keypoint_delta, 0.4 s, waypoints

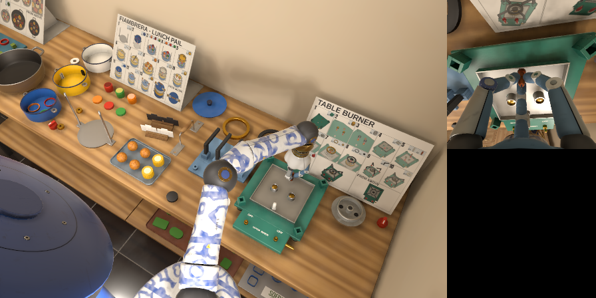R 264 1141 701, -1 100 0, 36 1 -93, 6, tips 0 -11 147, 10 6 146, -9 5 147. Base. Camera 2079, 1 81 58, 100 -1 0

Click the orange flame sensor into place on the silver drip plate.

R500510501503501492499500503t500514491i483490489m519489487 B500500500
